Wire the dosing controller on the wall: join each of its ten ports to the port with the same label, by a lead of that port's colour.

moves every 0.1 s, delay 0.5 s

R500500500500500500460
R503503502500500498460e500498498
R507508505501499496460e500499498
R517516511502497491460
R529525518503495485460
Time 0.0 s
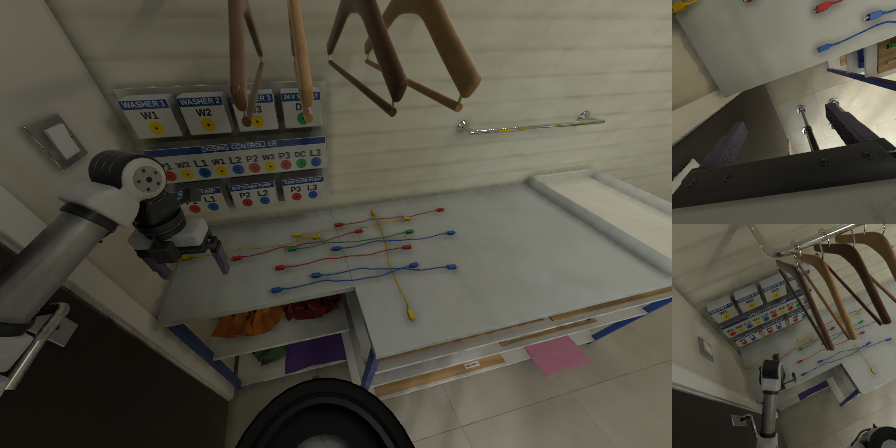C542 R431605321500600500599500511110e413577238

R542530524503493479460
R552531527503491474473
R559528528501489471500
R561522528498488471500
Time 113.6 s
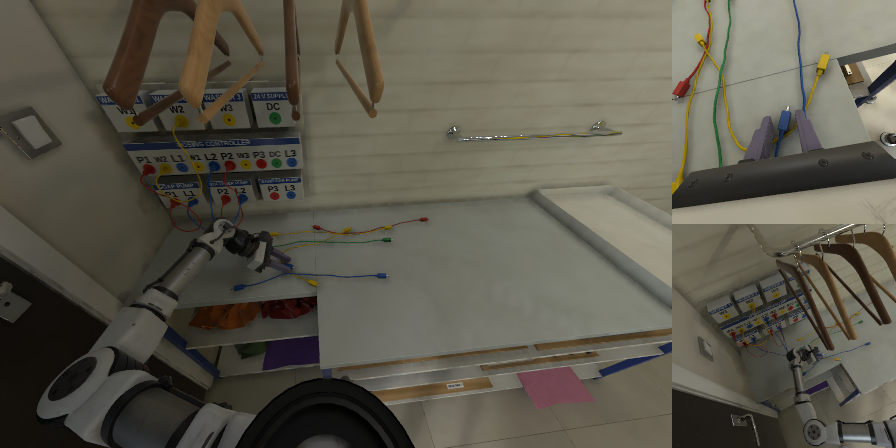C542 R466655364570571507510500400025e418605270

hold
R500500500500500500495
R500499499
R500495497
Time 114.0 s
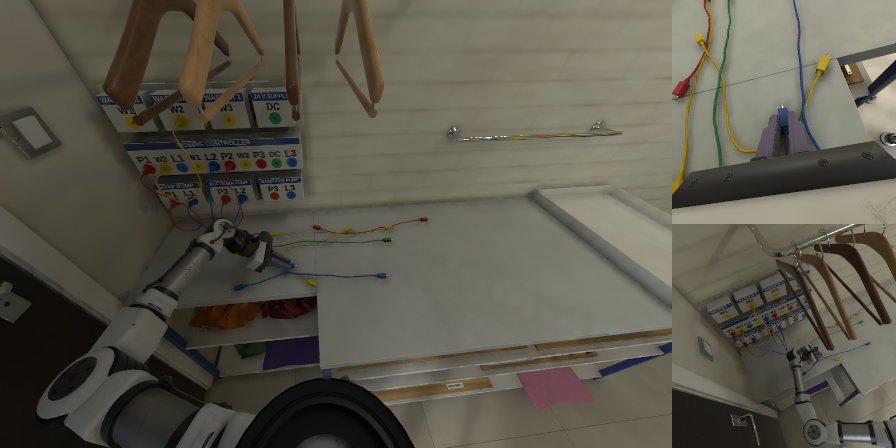C542 R466655364570571507510500400012e418605270

R500488493
R498482481
R493476469500499499500e490487467
R477469470500495499500
R460462480500489500500
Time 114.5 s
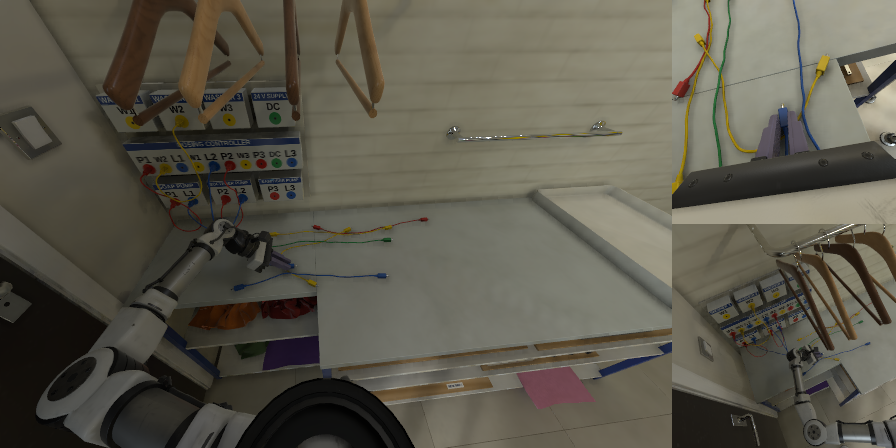C542 R466654364570571507510500400012e418605270

R449459490499482500500e494478464
R446459495499475499500e496478463
R445459497500471499500e498478462
R445459497501470500500e500477464
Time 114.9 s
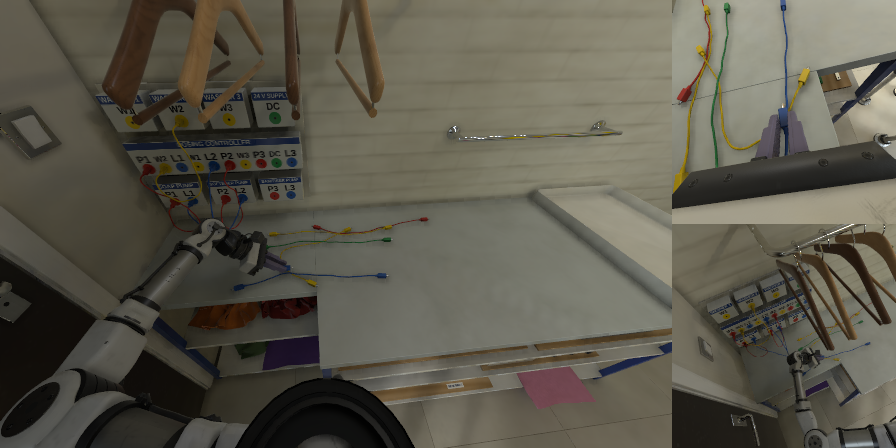C542 R464646355570571509512501401012e415602262

R444460497500470500500e501474468
R443460497500470500500e503474472
R443460497500469500500e505471474
R443459497500469500500e506469478
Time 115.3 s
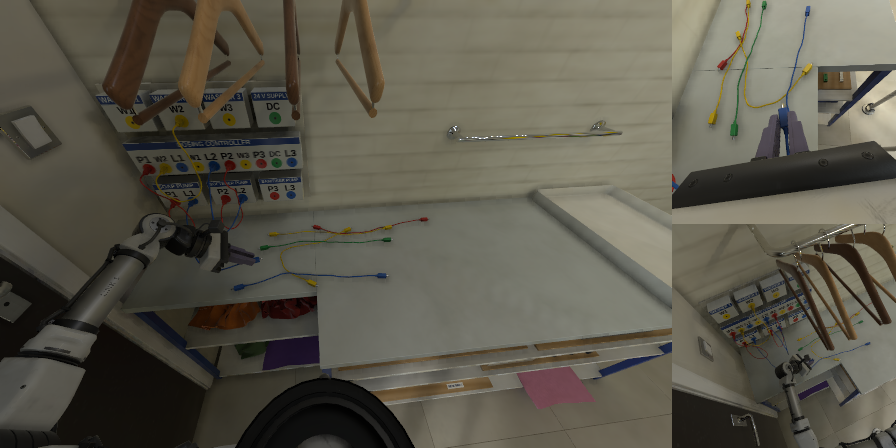C542 R443629351565571528540500408012e412593246

R443460502500469500500e506469487
R443461510501470500500e505465499
R451469527500470500500
R460477545500470501500
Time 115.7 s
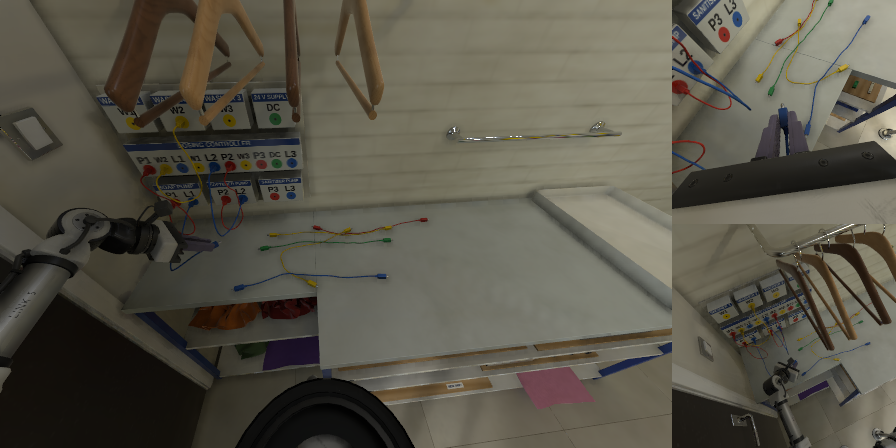C542 R422615350550571550571500430012e413584233

R473488559500474501500e503468548
R483496565500479501500e504476558
R489499568501487501500e505489565
R492500568501493501500e507501569
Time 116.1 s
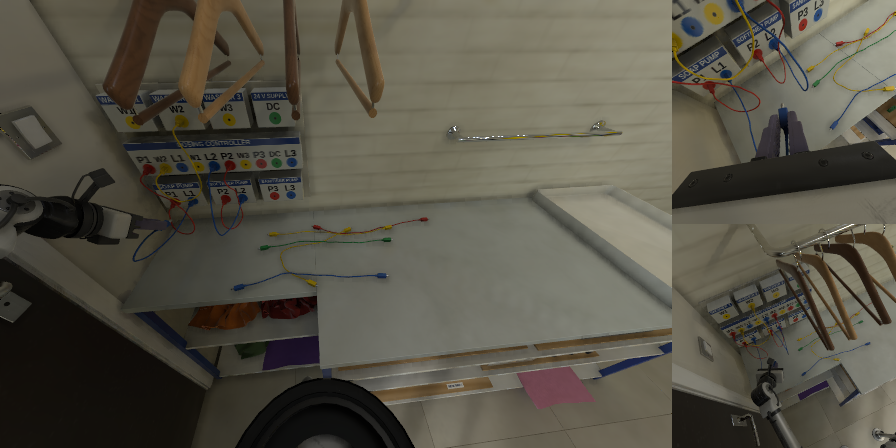C542 R395595352520571568596500473012e415569228

R494502562e509508566
R496502553e512510560
R498503537
R499503524
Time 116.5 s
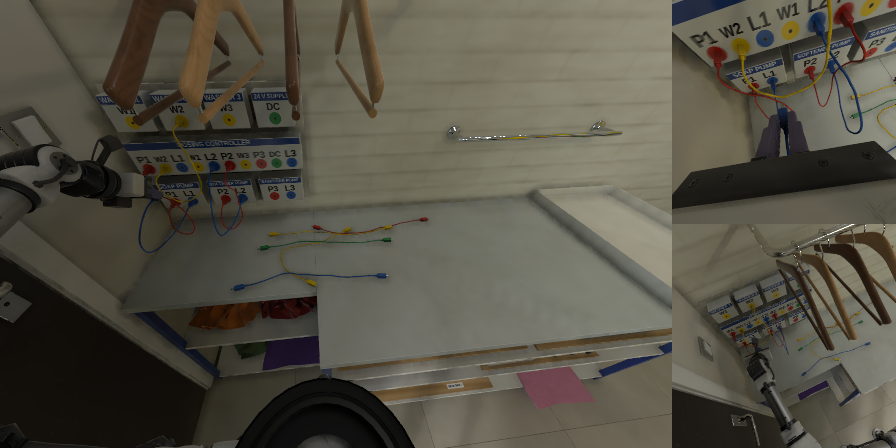C542 R385591376495571570600500507012e416557246

R500502512
hold
hold
hold
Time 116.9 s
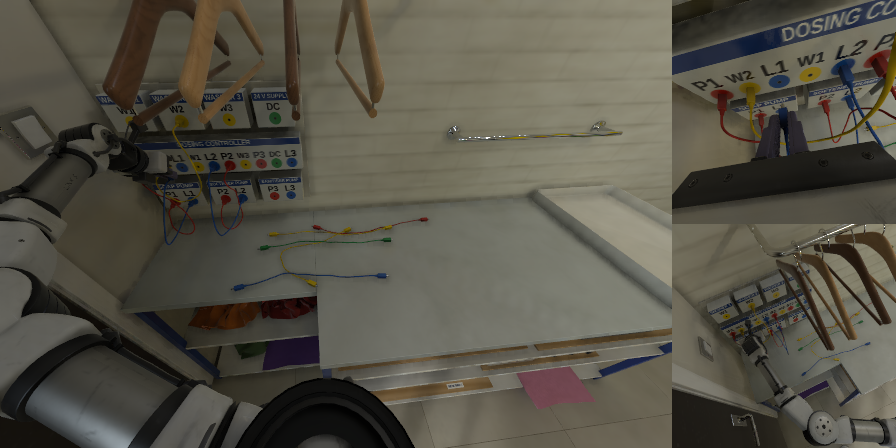C542 R382590400493570571599500511012e420559273

hold
R500501500
R499500501
R498500505
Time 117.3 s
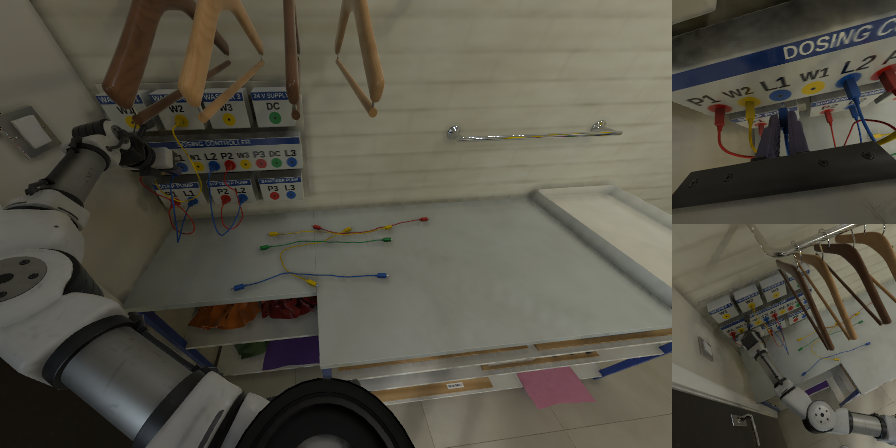C542 R382591404492570571599500511012e422561280

R499500509
R500501511
R500501510500500500500
R499501510
R499501510
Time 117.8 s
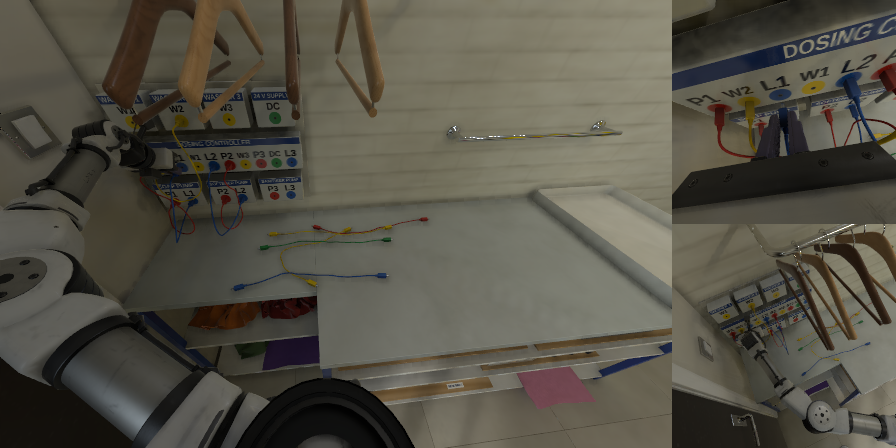C542 R382591405492570571599500511012e422561281

R499501512
R499501512
R499501511
R499501506
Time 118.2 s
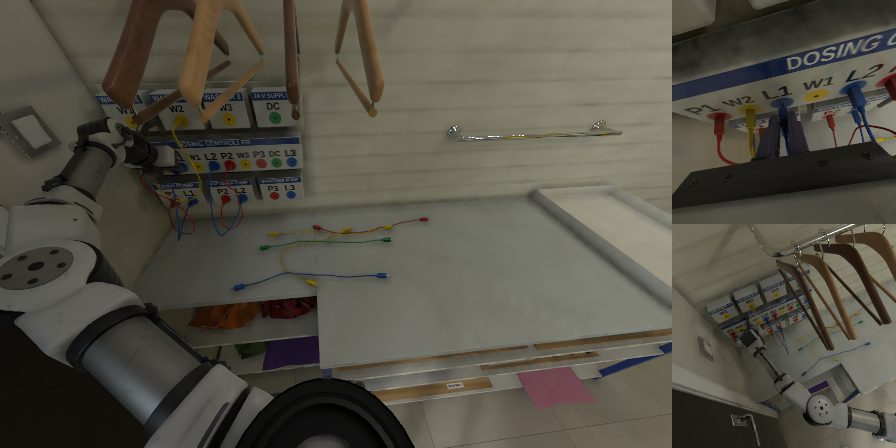C542 R381591408492571570599500510012e424563286

R500501502
R500501498
hold
hold
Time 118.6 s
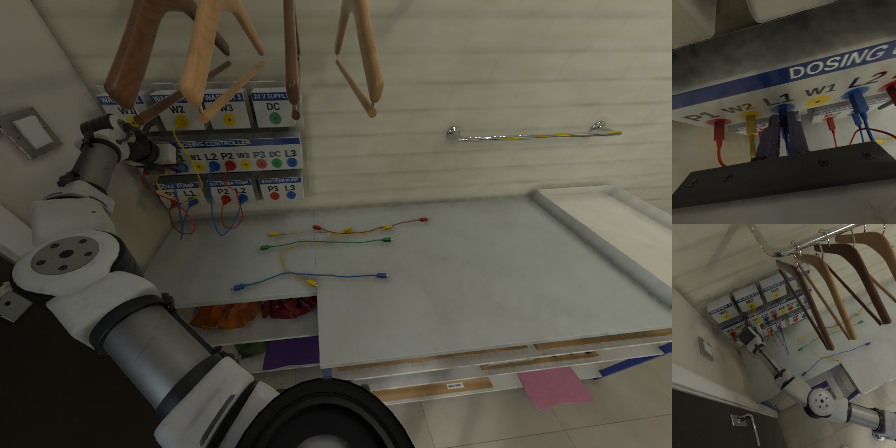C542 R381591411493572569600500510012e427564291

hold
hold
Re498509501
Re497515502
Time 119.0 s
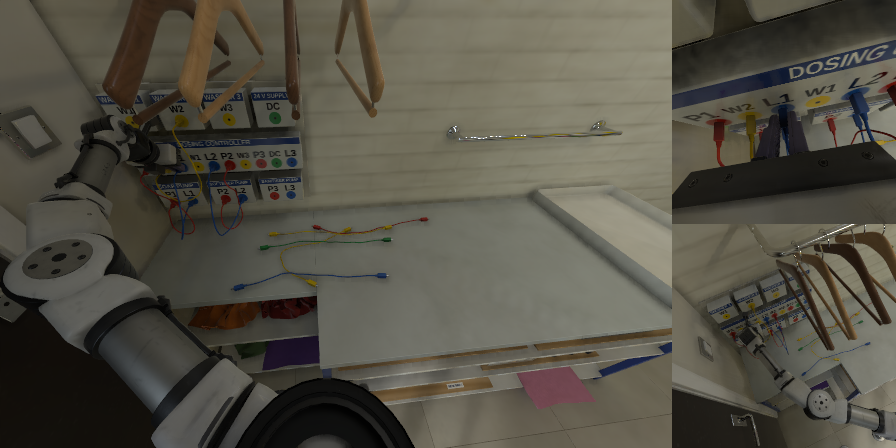C542 R381591410492571571599500510012e426564289

Re497517503
Re498517505
Re499517505
Re500518506
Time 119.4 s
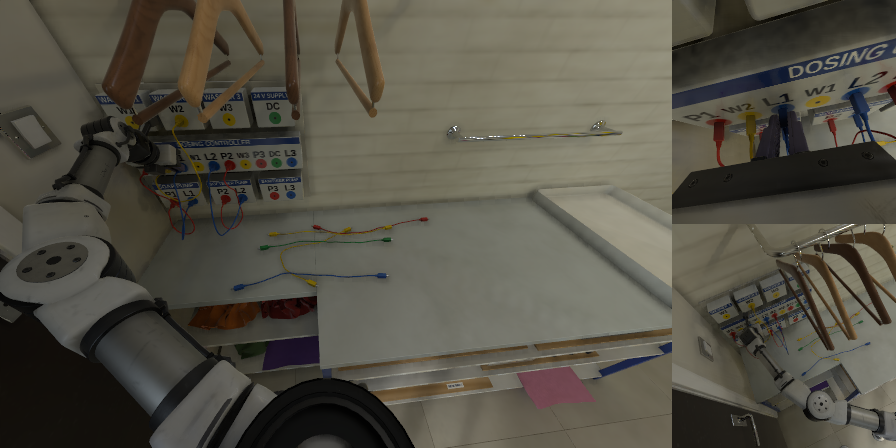C542 R381591410492570571599500510012e426564288

hold
hold
hold
R500500500500500500500
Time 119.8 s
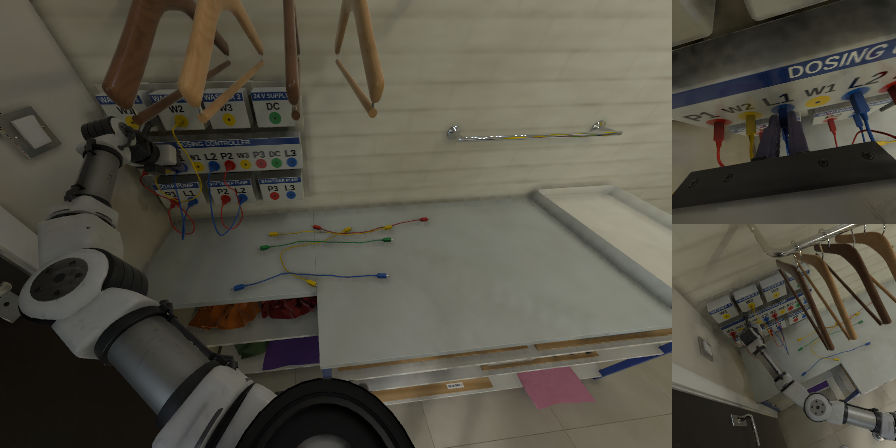C542 R381591410492570571599501510012e425570289

hold
hold
hold
R500500500500500500520
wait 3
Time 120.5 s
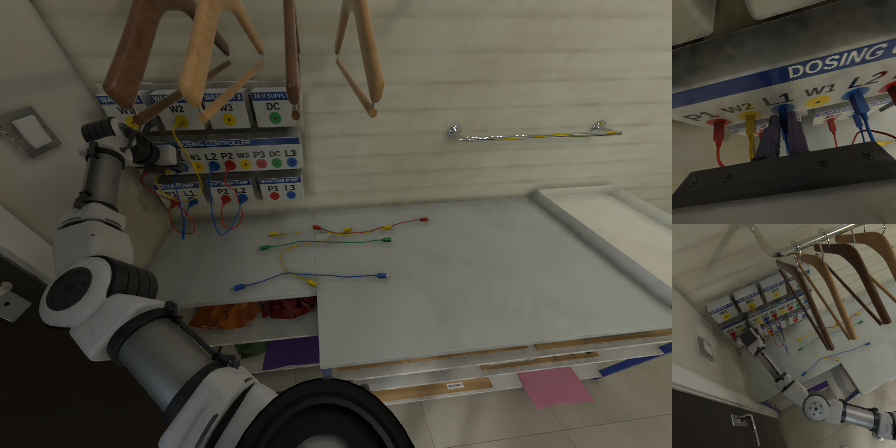C542 R381591410492570571599500510012e425575291

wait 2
R500499499
R500497495
R501494490499500500500
R502493478
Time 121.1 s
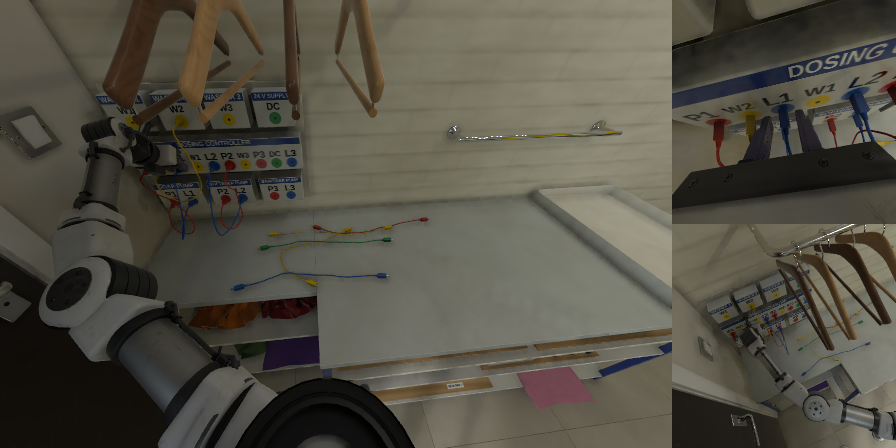C542 R381591410492570571599500510032e425575291

R504494466
R504498451500499500500e477509443
R505502440500497499500e478509433
R506506433499491499500e483509427
R507509432498486499500e490505428
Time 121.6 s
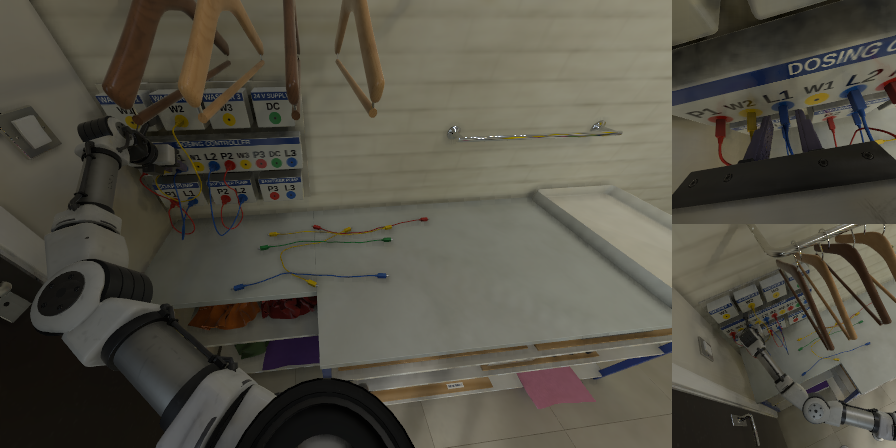C542 R381590409492570571599500510032e423575288

R515516436498481499500e496503434
R523523441498478499500e501500440
R535533457498477498500
R544539474498476498500
